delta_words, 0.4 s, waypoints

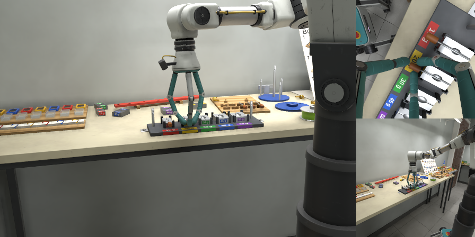R 21 308 1073, 2 100 -9, -16 9 98, 18, tips 0 -19 199, 11 2 199, -15 5 201. Base. Camera 342, -1 27 96, 100 3 0

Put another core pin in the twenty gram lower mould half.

R up 6 tipaway 1 open 4t500502500i504506502m499503500 B500500500
